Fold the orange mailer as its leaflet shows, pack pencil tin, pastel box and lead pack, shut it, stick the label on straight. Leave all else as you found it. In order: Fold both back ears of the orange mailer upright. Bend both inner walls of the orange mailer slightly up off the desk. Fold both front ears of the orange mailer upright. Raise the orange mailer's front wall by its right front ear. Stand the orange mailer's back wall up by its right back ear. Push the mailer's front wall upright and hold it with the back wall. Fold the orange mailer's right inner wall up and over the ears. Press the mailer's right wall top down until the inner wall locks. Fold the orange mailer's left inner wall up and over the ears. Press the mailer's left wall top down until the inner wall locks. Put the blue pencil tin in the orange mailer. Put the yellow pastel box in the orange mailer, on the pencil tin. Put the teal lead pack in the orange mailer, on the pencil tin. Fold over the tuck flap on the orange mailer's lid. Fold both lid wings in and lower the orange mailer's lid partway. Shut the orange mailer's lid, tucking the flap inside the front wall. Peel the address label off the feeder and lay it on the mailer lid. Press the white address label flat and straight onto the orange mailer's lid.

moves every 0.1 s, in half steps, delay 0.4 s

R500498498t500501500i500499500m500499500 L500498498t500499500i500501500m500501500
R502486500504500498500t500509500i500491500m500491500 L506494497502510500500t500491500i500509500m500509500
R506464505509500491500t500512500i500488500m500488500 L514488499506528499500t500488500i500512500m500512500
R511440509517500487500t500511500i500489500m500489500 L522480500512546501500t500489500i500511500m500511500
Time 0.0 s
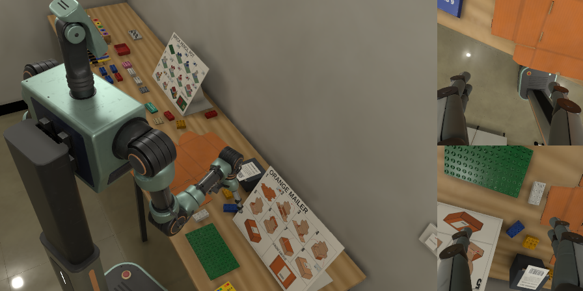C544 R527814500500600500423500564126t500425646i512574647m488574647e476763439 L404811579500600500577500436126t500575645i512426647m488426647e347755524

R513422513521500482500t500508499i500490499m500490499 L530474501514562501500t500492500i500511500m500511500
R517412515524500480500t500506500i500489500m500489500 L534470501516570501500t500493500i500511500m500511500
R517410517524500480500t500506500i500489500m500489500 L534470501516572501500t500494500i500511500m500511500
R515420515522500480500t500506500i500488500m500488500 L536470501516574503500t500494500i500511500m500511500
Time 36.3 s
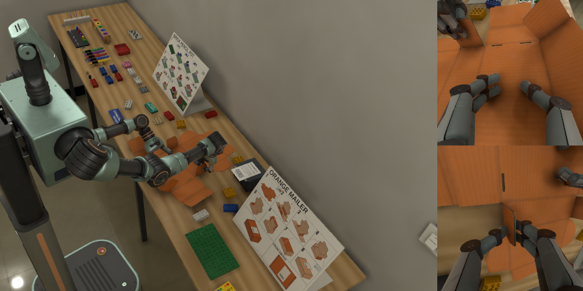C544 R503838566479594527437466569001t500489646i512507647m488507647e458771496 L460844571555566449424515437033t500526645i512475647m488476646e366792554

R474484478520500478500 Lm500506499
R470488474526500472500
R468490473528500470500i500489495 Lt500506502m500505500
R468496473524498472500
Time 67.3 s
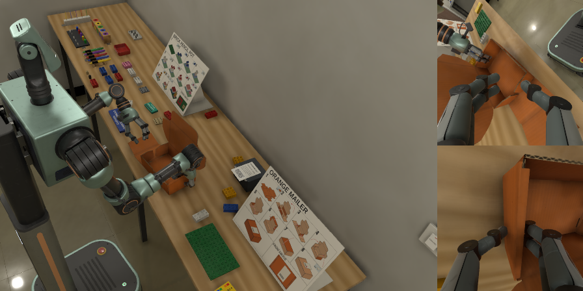C544 R483840544487597522435475572006t500488644i512512645m488510645e431791479 L430814585546571448422561515035t500527646i512475647m488475646e341794568

R510500479491502493500 L494560543522530494500
R505498488494502495500 L499554530512522497500
L502540520506516497500
L501522508504508498500
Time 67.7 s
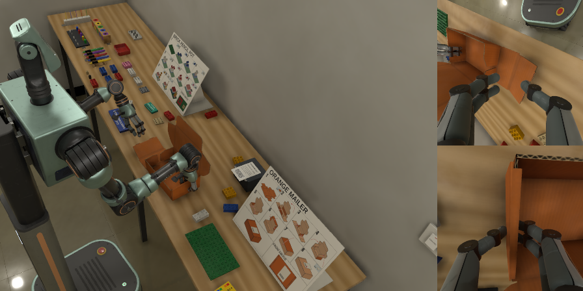C544 R488840536498599511435490576005t500488644i512511645m488509645e429792478 L424821600541585466436553556035t500527646i512475647m488475646e339792574

R500500498
Rt500511495
L500498498
hold
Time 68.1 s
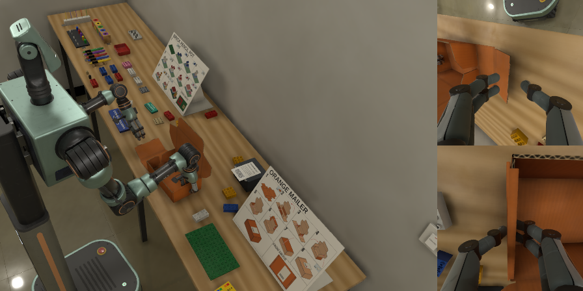C544 R489840534501600507436495577005t500488645i512511645m488509645e428792479 L423832607537586466448550569035t500527646i512475647m488475646e341791576

hold
hold
Rt500512494i500495499 L506502497500502500500t500495500i500504500m500504500
Rt500513494m500492497 L514506499498504498500t500494500i500505500m500505500
L520512500498506498500t500494500i500505500
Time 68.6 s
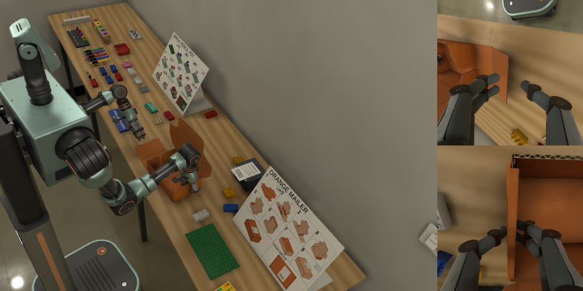C544 R489840534501600507436495577005t500488645i512511645m488509645e428792479 L424833607538586466448550569035t500527646i512475647m488475646e341791576

L524516500498506498500t500494500i500505500m500505500
L528518498498506498500t500494500i500505500m500505500
L528516496498506498500t500494500i500505500m500505500
L523512488t500494500i500505500m500505500
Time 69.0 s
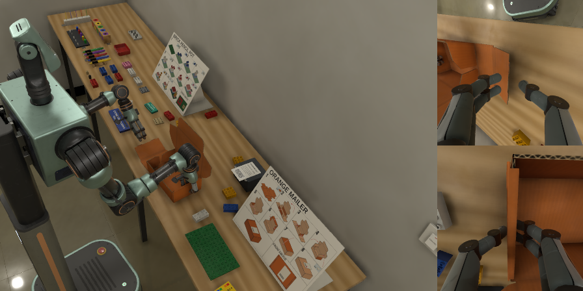C544 R489840534501600507436495577005t500488644i512511645m488509645e428792479 L426834607538586465450551570027t500522646i512478647m488478646e343791576

L518506478t500494500i500505500m500505500
L518498472506500503500t500494500i500505500m500505500
Rt500514493 L521494466513498509500t500499499i500505500m500505500
L520494470515498511500i500505500m500505500
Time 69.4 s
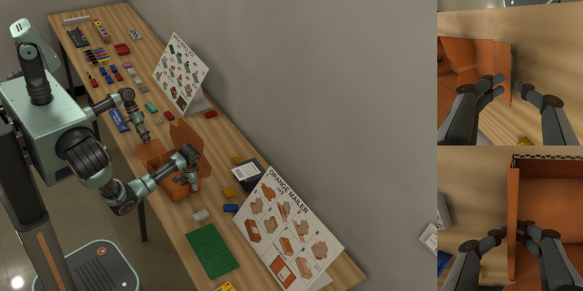C544 R489840534501600507436495577005t500489644i512511645m488509645e428792478 L432838607537584461453553571015t500515646i512484647m488483646e350790576

L516492477513500509500i500505500m500505500
L509494483508500505500i500506500m500505500
L505496490i500501500m500501500
Lt500493498i500504498m500503498
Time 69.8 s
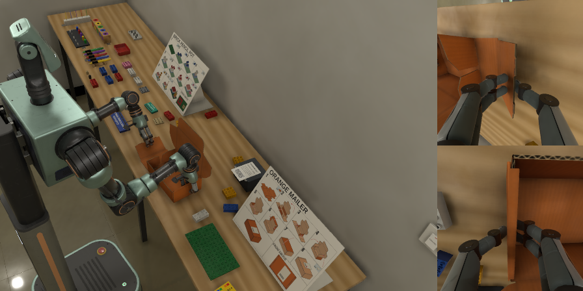C544 R489840534501600507436495577005t500489644i512511645m488509645e428792478 L436838601534588467451547573005t500511646i512489647m488489647e355792570

L502496496t500487495i500507496m500506496
L503484492t500484493i500510495m500509495
L509470487t500487494i500510495
L512458479t500487494i500511495m500508497
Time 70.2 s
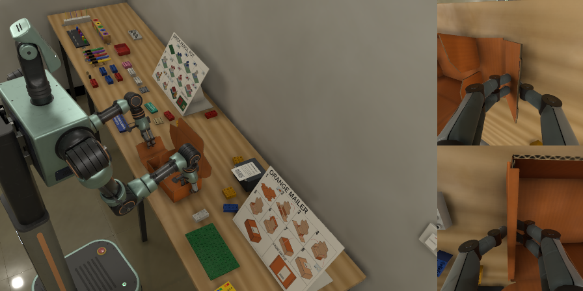C544 R489840534501600507436495577005t500489644i512511645m488509645e428792478 L438837598531591471449541576003t500513646i512493647m488493647e359792564

Rm500493498 L516454475
L521454468500500502500m500509496
L523456466
L525460464498500498500
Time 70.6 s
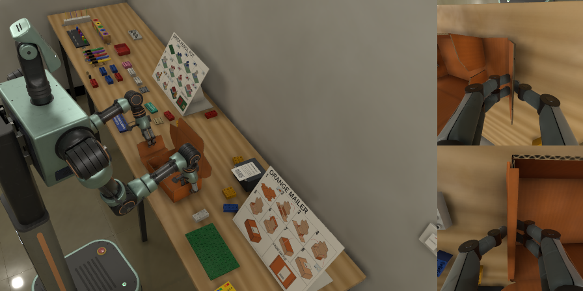C544 R489840534501600507436495577005t500489644i512511645m488509645e428792478 L439833597531591471449541576000t500510644i512494646m488495645e360792563

L525466462496500496500
L525472462489502491500
L525478462481502486500t500489495m500512494
L525484464479502486500
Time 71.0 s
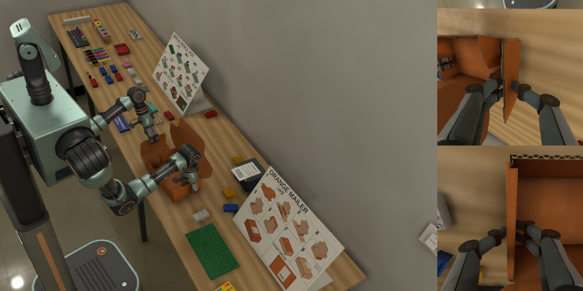C544 R489840534501600507436495577005t500489644i512511645m488510645e428792478 L444824590530591472449541576000t500509644i512494646m488494646e366792558

L521490468481502488500
L512494481487502491500
L503498492t500490496i500513493
hold
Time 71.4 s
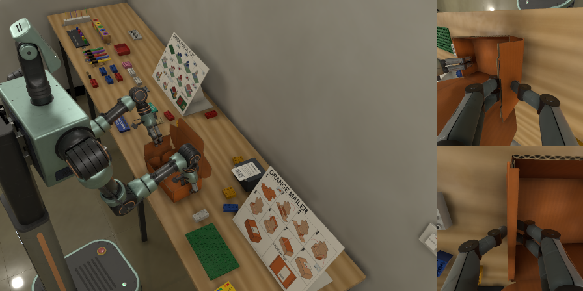C544 R489840534501600507436495577005t500489644i512511645m488510645e428792478 L450818582536585463453551572000t500508644i512493647m488493646e370791555

hold
Rt500518491i500492498m500491497 L498496498t500493497i500510495m500511495
Rt500527484i500485494m500483493 L498492498t500498499i500503498m500504498
Rt500529481i500482492m500480491 L498486498t500501500i500499500m500499500
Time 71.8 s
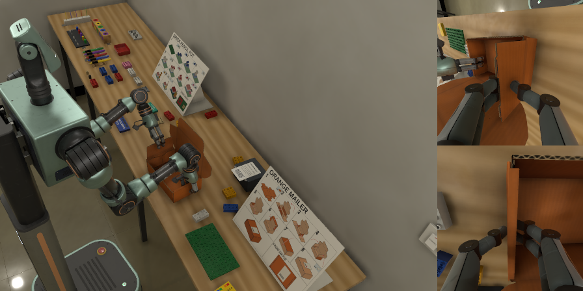C544 R489840534501600507436495577005t500489644i512511645m488510645e428792478 L452817579540581456456559568000t500508643i512493647m488492646e370791555

Rt500529480i500481491 L498480502t500502500i500498500m500498500
Rm500479490 L486478519494500497500t500503500i500497499m500497499
Rm500479491 L471482541487500493500t500504500i500497499m500497499
L462490553485502491500t500514501i500485499m500486499
R498498500 L459500558483502491500t500525501i500479500m500479500
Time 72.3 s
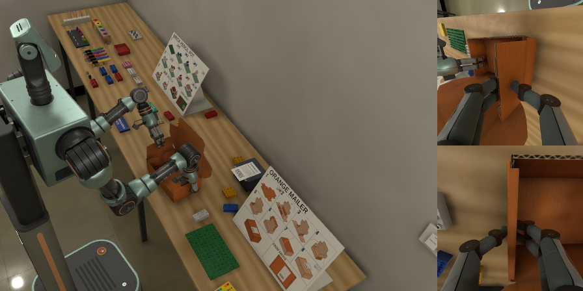C544 R489840534501600507436495577003t500490644i512511646m488510645e428792478 L452816579540581456456559568001t500509643i512491647m488491647e370791555

L457508556483500489500t500519501i500483500m500483500
L459514556485500487500
L462524549485502489500t500500501m500497500
L468536543487502489500
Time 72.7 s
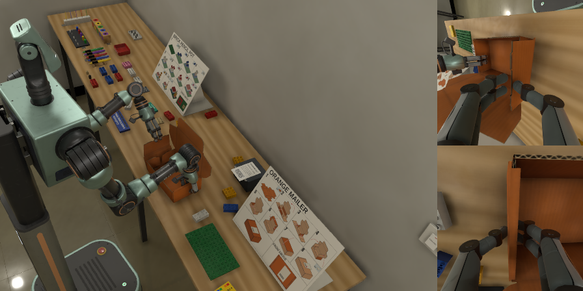C544 R489840534500600508436494577003t500490644i512511645m488510645e428792478 L447813586543576451459565564013t500516644i512486647m488486646e363791566

L477546532489500491500t500498500
L484554519489500493500
L496552500489500493500
L511544483494500495500
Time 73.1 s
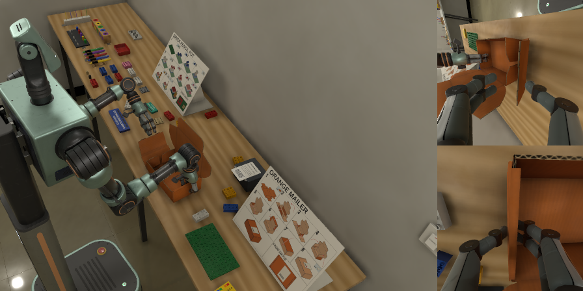C544 R489840534501600508436495577003t500490644i512511645m488510646e428792478 L439816598548565441465575556048t500534645i512469647m488469646e352789580

L521528468498500496500
L529516457
L534506451502500502500
L534498449506500505500
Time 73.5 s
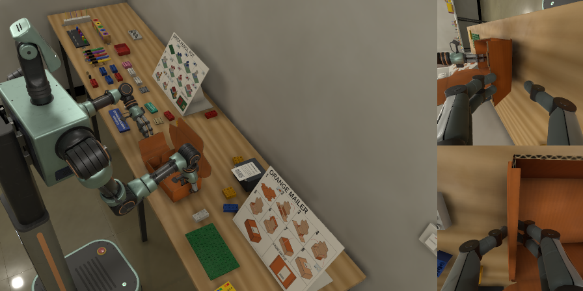C544 R489840534501600507436495577003t500490644i512511645m488510646e428792478 L435827602552556436471582549046t500532645i512469647m488469646e350787583

L534494447513500509500
L532492451517500513500
L532490453521498516500
L530490455524498518500
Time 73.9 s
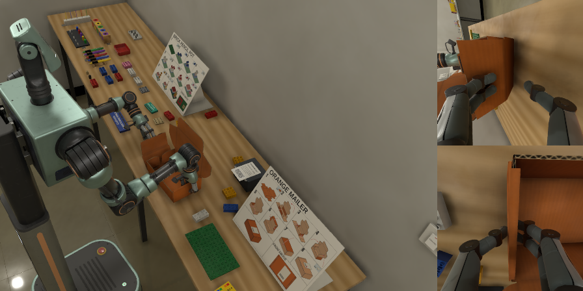C544 R489840534501600507436495577003t500490644i512511645m488510646e428792478 L442831595552555435472583548046t500532645i512469647m488469646e354789577

L527492458523498516500
L523496462519498512500i500497501
L519504466i500495502
L516508475i500495502
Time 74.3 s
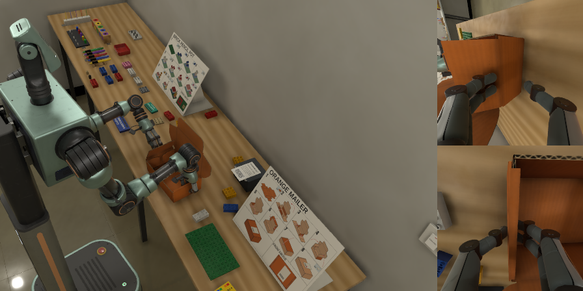C544 R489840534501600507436495577003t500490644i512511645m488510646e428792478 L449830584547567443464574557046t500532645i512469646m488469646e360792566

hold
L502502496
hold
L498500498
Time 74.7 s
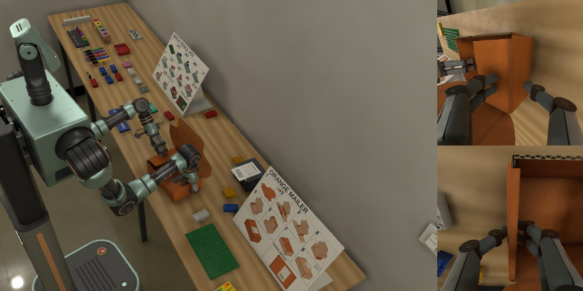C544 R489840533501600507436495577003t500490644i512511645m488509646e428792478 L454830577541578453457562565046t500532645i512470646m488469646e368791555

L498502498t500496500m500504500
L496506502502500504500t500495500i500501499
L496512504503500506500m500500501
L501516506504500506500t500499500
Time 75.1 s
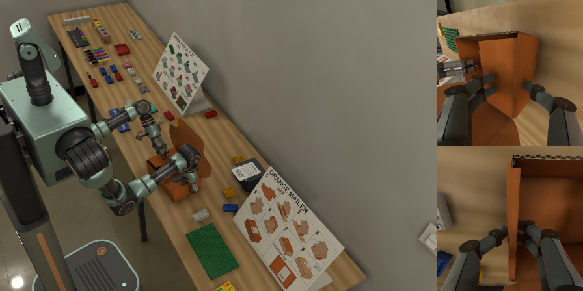C544 R489840534501600507436495577003t500490644i512511645m488510646e428792478 L455830575541578453457563565047t500532645i512467647m488469646e369791554

L503520510t500496499i500505499m500505499
L503518510502498502500
L503516510502498502500t500496499i500505500m500506499
L505516508t500497499i500504500m500505499
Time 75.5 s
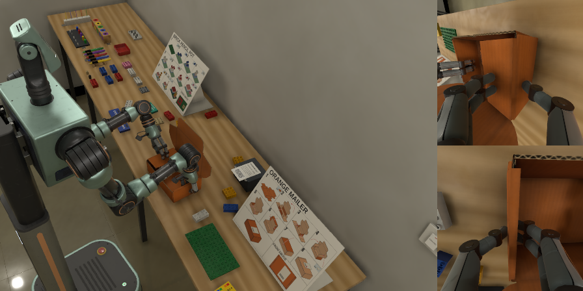C544 R489840534501600508436495577003t500490644i512511645m488510646e428792478 L455832576540579453456561566043t500528645i512467647m488469647e369791554

L505512508t500497500i500504500m500505500
L503510506i500504500
L498508504t500497500i500505499m500506499
L498508502t500496499i500506499m500508498
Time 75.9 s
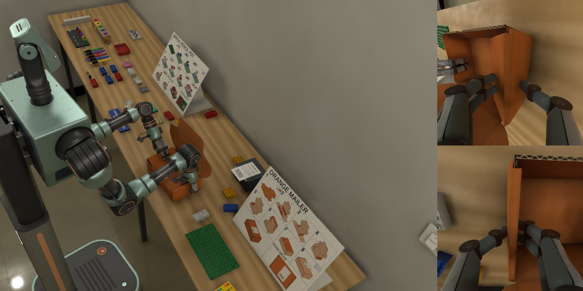C544 R489840534501600508436495577003t500490644i512511645m488509646e428792478 L456836578538581455454559567037t500525644i512470646m488471646e370791556

L498506502t500495499i500507499m500509498
L498508502t500495499i500508499m500509499
L496510502t500495499i500508499m500509499
L496510502t500495499i500508499m500509499
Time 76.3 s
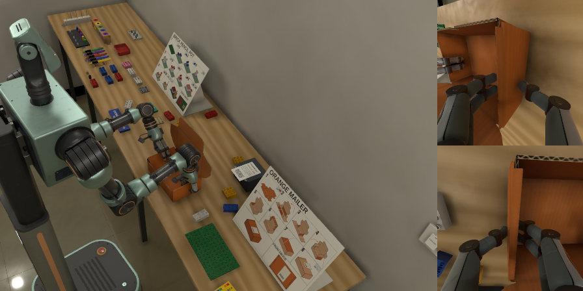C544 R489840534501600508436494577003t500490644i512511646m488510646e428792478 L456838579538581455455559567033t500522644i512471646m488472647e371790557

L496514502t500495499i500509499m500511498
L496514502t500495499i500510498m500512497
L498512500t500495499i500511497m500513496
L498506500i500512497m500514496
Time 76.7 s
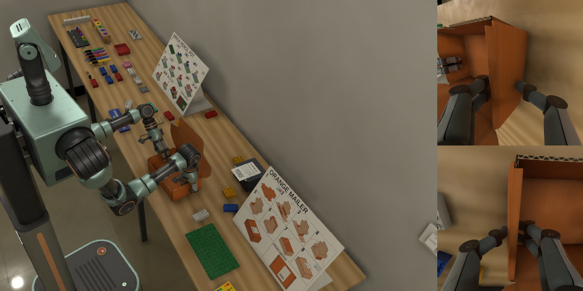C544 R489840534501600508436494577003t500490643i512511646m488510646e428792478 L456839579538581455455559567024t500516643i512476646m488476646e371790557

L498502498t500496499i500512497m500514496
L498500498m500514496
L498498500t500494498i500512496m500514496
Lt500493497
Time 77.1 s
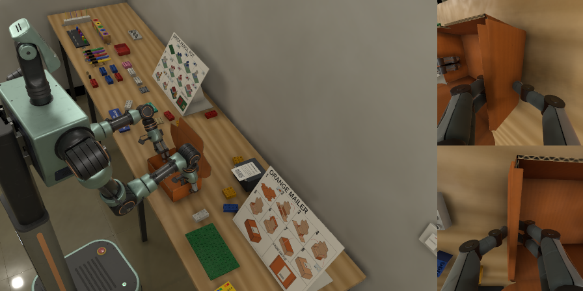C544 R489840534501600508436495577003t500490643i512511646m488510646e428792479 L456841580538581455455559567018t500512642i512477646m488477646e371790558

Lt500492497i500513496m500515495
hold
Lt500491496i500514495m500516494
hold
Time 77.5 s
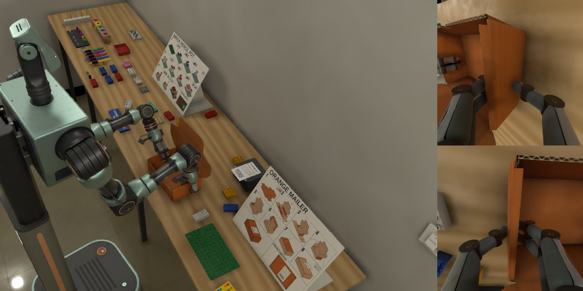C544 R489840534501600508436494577003t500490643i512511646m488510646e428792479 L456840580538581455454559567017t500512642i512478646m488478646e371790558

Rt500522487i500485494m500484493 Lt500489496i500514495
Rt500508496i500495498m500494498 Lt500489495m500516494
Rt500499500i500501500m500501500 Lt500494498i500511496m500513496
Rt500498500i500502500m500502500 Lt500497499i500508497m500510497
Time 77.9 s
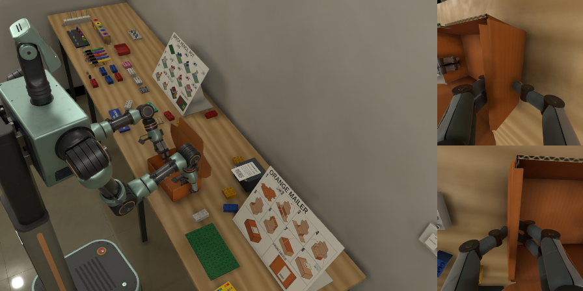C544 R489840534501600508436494577003t500490643i512511646m488510646e428792478 L456840580538581455454558567016t500512642i512479646m488479646e371790558

Rt500497500i500503500m500503500 Lt500500501i500506498m500508498
Rt500496500i500503500m500503500 Lt500501501i500505498m500507498
Rt500487501i500513500m500514500 Lt500502501m500506498
Rt500479501i500521500m500524500 Lt500502501i500504499
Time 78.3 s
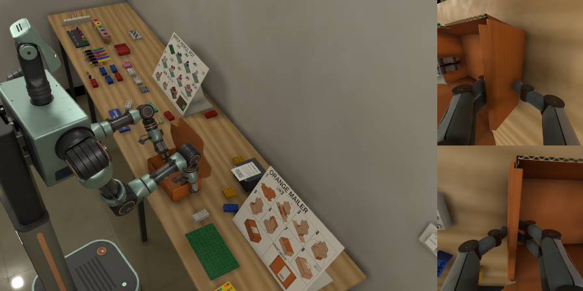C544 R489840534501600508436495577007t500489644i512513646m488511646e428792478 L456840580538581455454558567016t500512642i512479646m488479646e371790558

Rt500478501i500520500m500523500 L498500498t500502501i500503499
Ri500513500m500514500 Lt500502501i500502499m500505499
Lm500504499
hold
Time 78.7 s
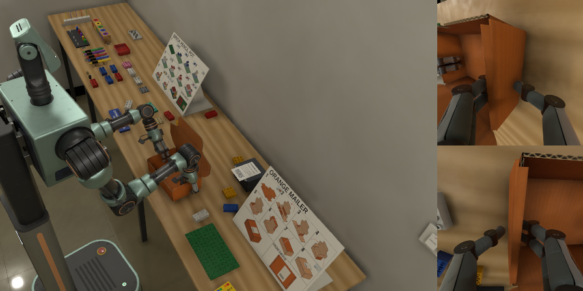C544 R489840534501600507436495577023t500480645i512521646m488520646e428792478 L456840580538581455454558567018t500514643i512479646m488479646e371790558

Li500502500m500504499
hold
Lt500501501
Li500502499m500504499
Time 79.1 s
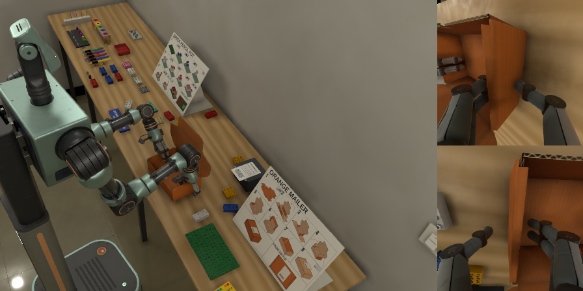C544 R489840534501600507436495577058t500462645i512537646m488537646e428792479 L456840580538581455454558567020t500516644i512478646m488479646e371790558

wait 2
Lm500503499
hold
R498496498 Lt500498500i500503500m500505499
R498486500502502500500
R498474500504504502500
R498460500506506503500
R498450500506506503500
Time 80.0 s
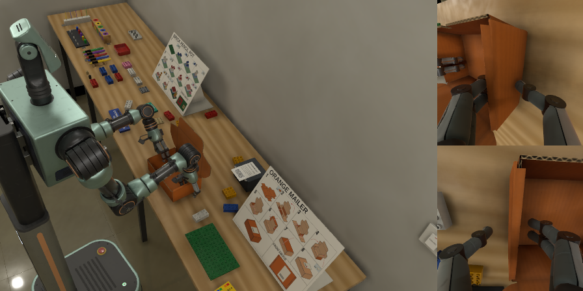C544 R489840534501600507436495577059t500461645i512538646m488538646e428792479 L456840580538581455454559567022t500517645i512478646m488478646e371790558

R498446500508506503500
R498446500510506503500
R498446498514502503500
R498448496518500502500
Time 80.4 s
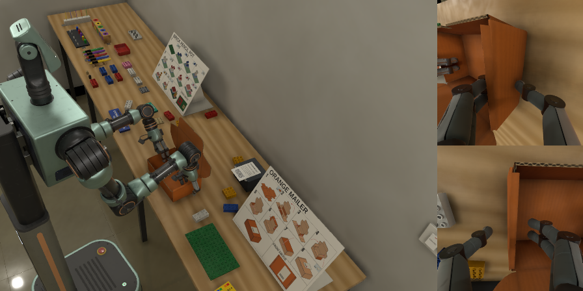C544 R489835534500599510438492578059t500461645i512538646m488538646e429792478 L456840580538581455454559567021t500516645i512478646m488478646e371790558

R498456496516498501500
R498466496512498501500
R498482498508500501500
R500494500
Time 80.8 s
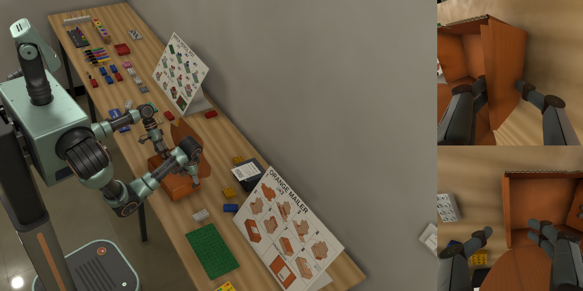C544 R489824534498598518441484579059t500461645i512538646m488538646e431792476 L456840580538581455454559567021t500516645i512478646m488478647e371790558

hold
hold
hold
R490496499503508512500t500491500i500509500m500508500
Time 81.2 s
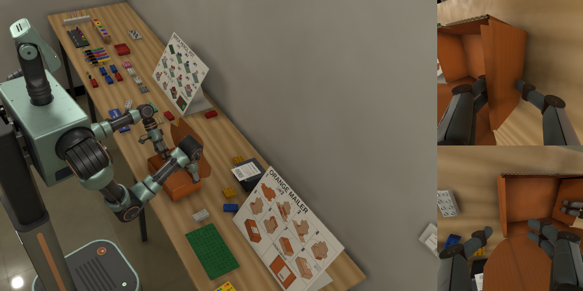C544 R488817534497596528441476577059t500461645i512538646m488538646e434793472 L456840580538581455454559567021t500516645i512478646m488478647e371790558

R482496500508516523500t500487500i500513500m500513500
R476496500511524535500
R468494501514530543500
R466492501514532545500
